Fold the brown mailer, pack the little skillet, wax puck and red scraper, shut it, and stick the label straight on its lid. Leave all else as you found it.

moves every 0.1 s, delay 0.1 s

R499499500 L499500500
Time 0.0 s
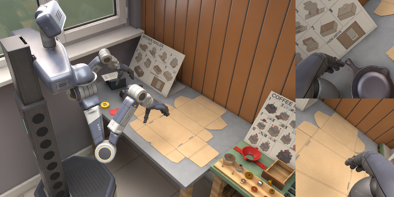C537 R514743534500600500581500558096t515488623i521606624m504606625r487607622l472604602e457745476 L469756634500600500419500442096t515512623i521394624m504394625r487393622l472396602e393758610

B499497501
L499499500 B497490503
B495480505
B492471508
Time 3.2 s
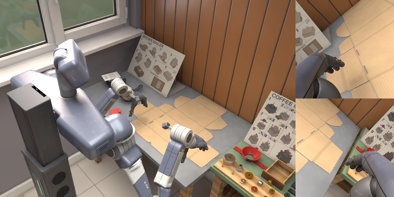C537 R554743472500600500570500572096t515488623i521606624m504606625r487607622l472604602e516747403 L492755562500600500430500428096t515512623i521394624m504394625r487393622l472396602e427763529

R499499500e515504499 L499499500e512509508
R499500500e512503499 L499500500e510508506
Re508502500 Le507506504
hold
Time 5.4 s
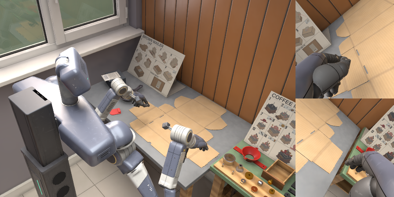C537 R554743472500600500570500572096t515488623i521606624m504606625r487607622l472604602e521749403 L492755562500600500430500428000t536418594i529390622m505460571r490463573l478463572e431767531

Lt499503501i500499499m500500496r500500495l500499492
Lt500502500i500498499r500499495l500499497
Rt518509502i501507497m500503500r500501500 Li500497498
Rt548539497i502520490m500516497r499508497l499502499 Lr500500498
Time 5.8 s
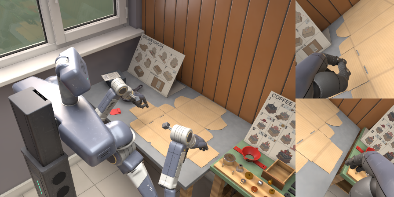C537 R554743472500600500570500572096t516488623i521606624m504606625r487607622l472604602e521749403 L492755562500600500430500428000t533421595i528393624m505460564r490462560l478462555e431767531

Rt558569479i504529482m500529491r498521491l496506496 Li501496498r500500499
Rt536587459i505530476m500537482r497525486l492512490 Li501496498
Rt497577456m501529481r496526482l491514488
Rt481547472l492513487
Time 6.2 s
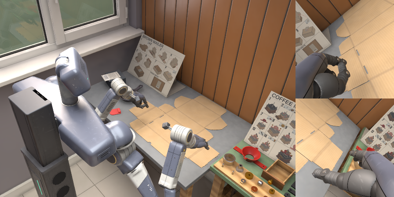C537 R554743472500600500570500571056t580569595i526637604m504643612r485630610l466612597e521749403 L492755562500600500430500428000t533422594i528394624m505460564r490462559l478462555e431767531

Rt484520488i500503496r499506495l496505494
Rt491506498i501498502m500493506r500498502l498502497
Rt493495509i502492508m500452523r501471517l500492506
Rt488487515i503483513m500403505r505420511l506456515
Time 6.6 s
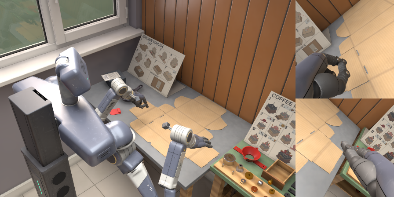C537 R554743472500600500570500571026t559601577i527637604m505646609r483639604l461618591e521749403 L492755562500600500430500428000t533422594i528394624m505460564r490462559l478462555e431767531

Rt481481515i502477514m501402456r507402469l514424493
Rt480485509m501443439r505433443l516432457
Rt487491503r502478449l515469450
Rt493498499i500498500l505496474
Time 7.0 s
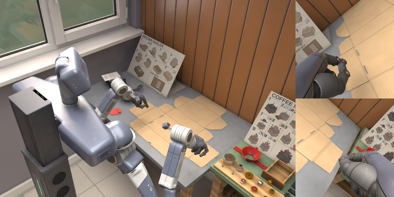C537 R554743472500600500570500571000t536582594i529610622m505540571r490536572l478537572e521749403 L492755562500600500430500428000t533422594i528394624m505460564r490462559l478462555e431767531

Rt498497501i500501499m500500496r500501494l500500493
Rt499499501i500502499r500500498l500500498
Rt500499499r500501499l500500498 L501500501500501500500
Rt500499500r500501499l500500498 L505500504501504501500
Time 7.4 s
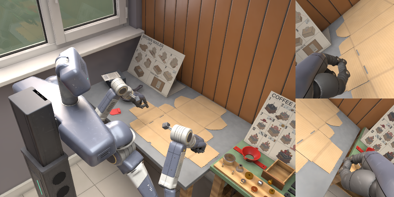C537 R554743472500600500570500572000t533579595i528607624m505540564r490537560l478537556e521749403 L493755562500600500430500429000t533422594i528394624m505460564r490462559l478462555e431767532

Rt500499500i501504498 L511500510501508503500e507494512
Rl500501499 L518500515502512504500e509491520
L521501520502515505500e508487524
L521501526502517506500e507484528
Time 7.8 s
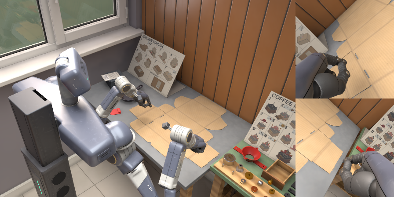C537 R554743472500600500570500572000t533578595i529607624m505540564r490538559l478537555e522749403 L499756568494600503420497440000t533422594i528394624m505460564r490462559l478462555e435763539

L519501532502517506500e505481532
L515501537502517505500e502479534
L510501542502516505500e498477534
L505501544501514505500e495476534
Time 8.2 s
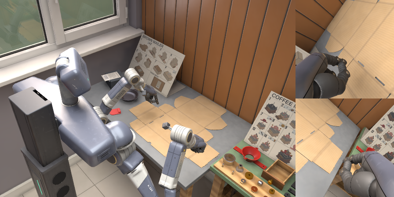C537 R554743472500600500570500572000t533578595i529607624m505540564r490538559l478538555e521749403 L507757583485599508408489462000t533422594i528394624m505460564r490462559l478462555e436753554

L499501544500511503500e492477532
L494500542500509502500e490480527
L491499537500506502500e490482522
L491499528500504501500e491486516
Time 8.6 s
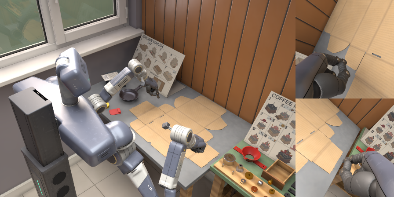C537 R554743472500600500570500572000t533578595i529607624m505540564r490538559l478538555e522749403 L506757602480597511404483477000t533422594i528394624m505460564r490462559l478462555e433744567

L493499518e494491510
L496499508
L498499502
hold
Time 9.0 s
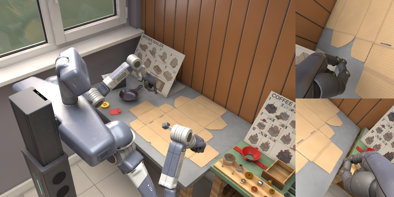C537 R554743472500600500570500572000t533578595i529607624m505540564r490538559l478538555e522749403 L504757609480597511404483480000t533422594i528394624m505460564r490462559l478462555e431741569

hold
L499500500500501500500
R501501502500499500500 L500502501
R512508516498495499500 L506514506
R524515531495492499500 L512527511
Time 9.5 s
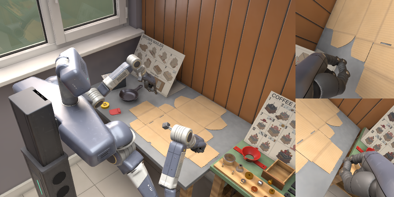C537 R555743473500600500569500573000t533578595i529607624m505540564r490538559l478538555e523748404 L504758610480597511403483480000t533422594i528394624m505460564r490462559l478462555e431741569

R530518538494491499500 L512535511
R530518538495490499500e523488521 L508535508
R529518537495489498500e522487522 L503521503
R529518537495490498500e521487526
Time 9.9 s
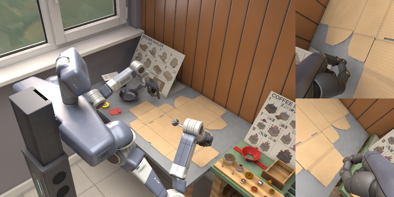C537 R568752489501600491557507582000t533578595i529607624m505540564r490538559l478538555e534743414 L509773614480597511404482480000t533422594i528394624m505460564r490462559l478462555e432743567

R529518538495490498500e519487529 L499499499
R529518538496490498500e518486531
R529518538496490498500
R528520537496490498500
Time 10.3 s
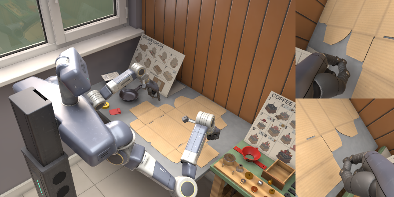C537 R582760506505598483544513589000t533578595i529607624m505540564r490538559l478538555e542737428 L509773614480597511403483480000t533422594i528394624m505460564r490462559l478462555e432743567

R524527530497492498500
R518533521498495498500
R509522511499497499500
R502507503
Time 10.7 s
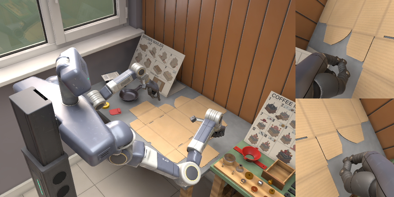C537 R592773517508597478535518592000t533578595i529607624m505540564r490538559l478538555e544735439 L509773614480597511403483480000t533422594i528394624m505460564r490462559l478462555e432743567

hold
hold
hold
hold
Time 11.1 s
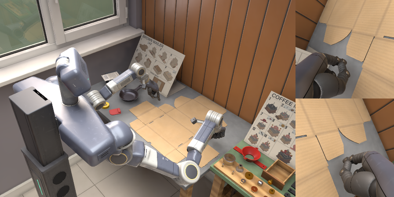C537 R592773518508597479534517592000t533578595i529607624m505540564r490538559l478538555e543736439 L509773614480597511403483480000t533422594i528394624m505460564r490462559l478462555e432743567

L499499500
R498498500 L498499500
hold
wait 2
R498506501495500495500 L501506497506500505500
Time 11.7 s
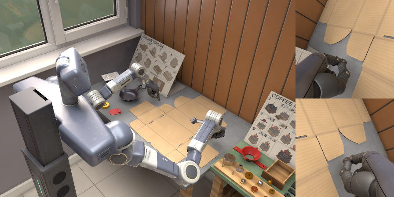C537 R592773518508597479534517592000t533578595i529607624m505540564r490538559l478538555e543736438 L509773614480597511403483480000t533422594i528394624m505460564r490462559l478462555e432744567

R497513503489500490500 L503513494511500510500
R497516505487500489500e502495513 L505515493513500511500
R497514505488500490500e502494514 L505514494512499510500
R494508506493500493500 L505509492508499506500
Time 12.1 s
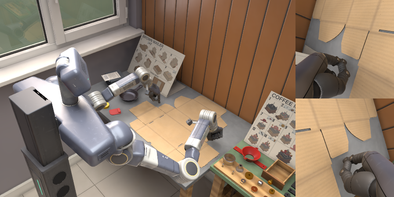C537 R592779519521591464537527589000t533578595i529607624m505540564r490538559l478538555e544734443 L511778613467591526407473476000t533422594i528394624m505460564r490462559l478462555e435744564

R492503507499500498500i500503498 L505504491502500501500
R495505503505500505500i501504498 L502505495494501496500i501496498
R499506499511500511500i502504497 L498506501488501491500i502496497
R502506496513500513500i503505496 L496507503486500489500i503495496
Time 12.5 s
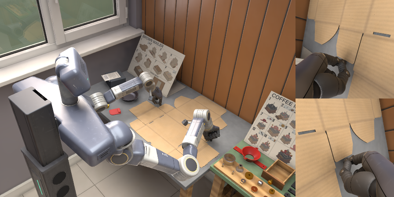C537 R590780521520592466537525589000t533578595i526605624m505540564r490538559l478538555e543737442 L512780611469592525406475477000t533422594i526395624m505460564r490462559l478462555e435745564

R502506495513500513500i504506496 L496506503485500489500i504494496
R502507496513499512500i504505496 L496507503485500489500i504495496
R501507497514499512500i504504495 L496507502486501488500i504495495
R500505497514500513500 L497506501486501488500
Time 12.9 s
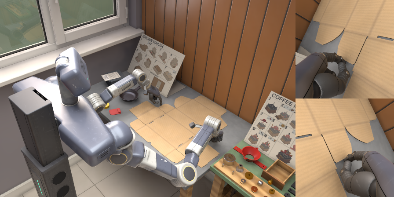C537 R591783520503599486534512593000t533578595i527608622m505540564r490538559l478538555e540741438 L511783612486599505403487480000t533422594i527393622m505460564r490462559l478462555e431748564

R500503498514500513500i504505497 L498504500485500488500i504497497
R500501499515499512500i505509496 L498501500486501488500i504496498
R499500500515499512500i504505499e498504500 L498499499486501488500i505493498
R497498501514499512500 L500497498486501487500i505495499
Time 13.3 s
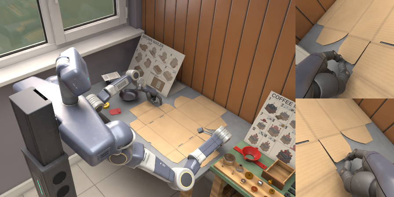C537 R591785519484598507533499594000t533578595i528610619m505540564r490538559l478538555e538745437 L511785612503599484402500481000t533422594i527393619m505460564r490462559l478462555e429748565

R496495502513499511500i504503500 L502495497487501488500i505493498
R494490505508499506500i506508498 L504489495492501493500i505495499
R492485507i506507498 L505484492498501498500i506494499
R490483509i506506498 L507483489i506495499
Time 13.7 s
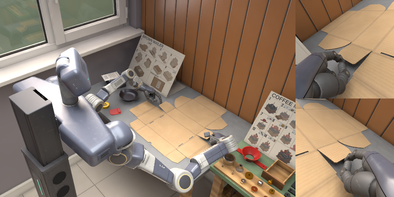C537 R591782520473594521535489593000t533578595i527610620m505540564r490538559l478538555e537745437 L512782611516594470403510479000t533422594i527392620m505460564r490462559l478462555e429748565

R488484511499498499500i506502500 L509485487501502501500i506495499
R487486514494498496500 L511487485505502505500i506496499
R486488515490498493500i504500501 L513488483509502509500
R482491519490498494500 L517492480508502509500
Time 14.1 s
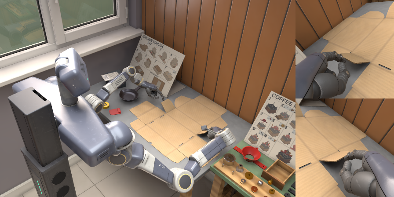C537 R587773524478596517535491593000t533578595i531613620m505540564r490538559l478538555e539743437 L515773607514596476403509480000t533422594i531389620m505460564r490462559l478462555e431747564

R479495523491498495500i501498501e506490511 L520496477506502508500i502497499e510494499
R479499525491498495500i501497501e506490513 L520500476506502509500i500500501
R479502524489499494500i498495502e506490516 L520502476507501510500i498501502
R479505523488500493500i495495503e505490519 L520503476508500510500i497503502
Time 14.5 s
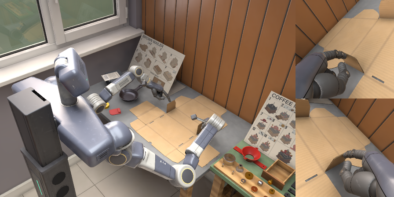C537 R579770534487599507533497594000t533578595i538617618m505540564r490538559l478538555e541740442 L523771598503599486402501482000t533422594i535385619m505460564r490462559l478462555e436746563

R480507521489500493500i493491504e504490521 L519502476509500508500i498503502
R480508519492500494500i497495502 L516507478507500506500i497503501
R482514517495500496500i497496501 L514514481505500504500i497502501
R486520514497499498500i498498501 L511521485i496503501
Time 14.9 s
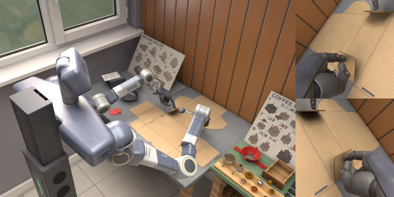C537 R571774542496600493533507594000t533578595i530608622m505540564r490538559l478538555e541738450 L531774589492600497402492481000t533422594i531389622m505460564r490462559l478462555e442745559

R490520509 L506520489i497501500
R492497499500499500500 L497497493500502500500
R493472489501498500500i500501500 L488472495500503500500
R492464478500497500500i500501499 L477465496500503500500i500499499
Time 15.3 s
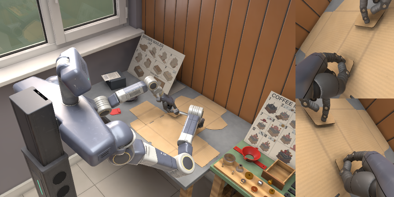C537 R567776545497600492532509594000t533578595i528607622m505540564r490538559l478538555e541739449 L533776585491600499402491483000t533422594i527390622m505460564r490462559l478462555e441746558

R491471469500496500500i501502499e505495477 L467472497500504500500i501500499
R492483460500495500500e500503467 L458484499500505500500i501500500
R493494452499494500500e494510462 L451493500500505501500
R491499448499494500500e489513461 L447498500500505501500
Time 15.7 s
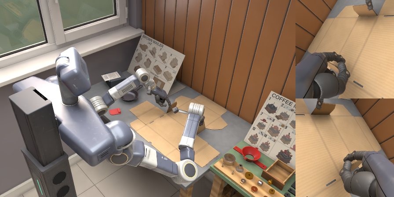C537 R564766529499600492526508596000t533578595i529609622m505540564r490538559l478538555e541740435 L517766584492600500401492489000t533422594i528390621m505460564r490462559l478462555e431752560

R490501448498495500500e486512462 L447500499500506502500
R489504449497495499500e484511465 L447504497501506503500
R488507450495494498500 L448507496503505504500
R487509451494494497500 L449510495504505505500
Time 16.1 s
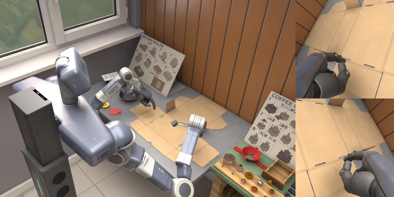C537 R560767506501599489518510598000t533578595i529609621m505540564r490538559l478538555e533746418 L494767583489599503401489497000t533422594i528390621m505460564r490462559l478462555e417761556

R486511451494494496500 L449511494505506506500
R485512451493495496500e473509469 L449512494505506507500
R486511455493495496500e474506472 L453511494505505506500
R491507473 L471507496503503504500
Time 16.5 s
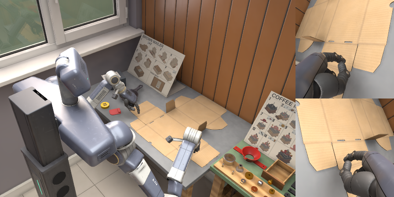C537 R554772485509598480511518598000t533578595i529609621m505540564r490538559l478538555e520751405 L472772581482598512402481504000t533422594i528390621m505460564r490462559l478462555e406768547

L489502499
R500501500
R500500500
R499500499499499499500 L500501499501500501500
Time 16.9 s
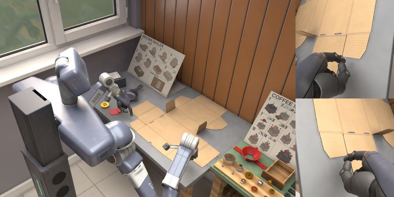C537 R553773480510597479509521597000t533578595i529609621m505540564r490538559l478538555e519751404 L467773580480597514402479505000t533422594i528390621m505460564r490462559l478462555e405768546

R498505501494499495500 L501506497505500505500
R497511504489500491500 L503511496510500509500
R497513505487500489500 L505514495512500510500
R497512505488499489500 L505513494512500510500
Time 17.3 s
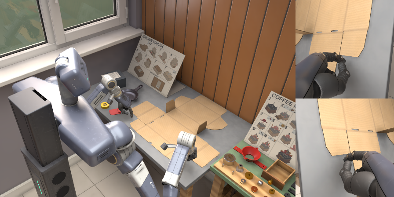C537 R553776481519593468511531594000t533578595i529609621m505540564r490538559l478538555e523750406 L468776579471593524405469502000t533422594i528390621m505460564r490462559l478462555e406769545

R494507507493499493500 L506508492508500506500
R492504507499500499500 L506504492502500501500
R496506503505500505500i502503499 L503506496494501496500i502498499
R500508499510499510500 L498508501488501491500
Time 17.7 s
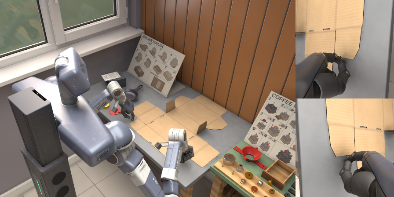C537 R551779483526589462513535593000t533578595i525605623m505540564r490538559l478538555e523751408 L470779577466589531407464499000t533422594i525394623m505460564r490462559l478462555e407769543

R502509496512499513500 L496509503485500489500i504495498
R502509496512500513500i505506498 L496509503485501489500i505495498
R502509496513500513500i505507497e482508493 L496509503486501489500i505495498
R502509497513499513500i505507497 L496509502486500489500
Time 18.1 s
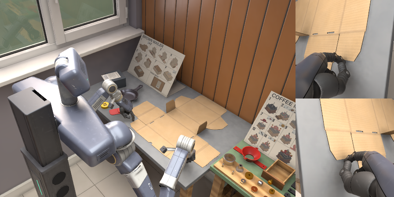C537 R552782482509598480509519598000t533578595i527607622m505540564r490538559l478538555e514755404 L469782578482598512402482505000t533422594i527392622m505460564r490462559l478462555e403771539

R501508498513499512500i505507497 L497508501486501489500
R500507499513500512500i505507497 L498507501486501489500i505495498
R499504499513500513500 L498505500485501488500
R498502500514499512500i505508497 L499502499485501488500i505494498
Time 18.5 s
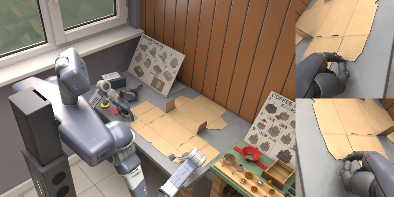C537 R553785482491600500507500600000t533578595i528608622m505540564r490538559l478538555e507759404 L469785579499600491400500507000t533422594i528393622m505460564r490462559l478462555e402772536

R497500502515499512500 L500500498486501488500
R496497503514499511500i505509496 L501497496487501488500i505491497
R494491505508499507500i506510496 L503491494
R492485508502499502500 L506486492i506491496
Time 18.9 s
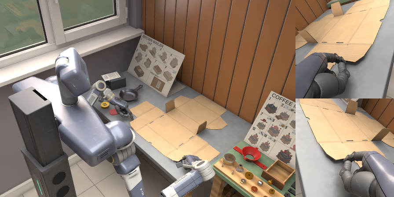C537 R552785482475595519509483598000t533578595i528607623m505540564r490538559l478538555e505761405 L469785578516595472402517504000t533422594i528395623m505460564r490462559l478462555e402772536

R490483510i506511495e507496498 L508484489
R492483509499499499500i502504497e508495497 L507483490501501500500i503492496
R490483510495499495500e511493498 L508483489505500504500i502495497
R488483511491499492500i501503498e514491498 L510483488509500508500i501497498
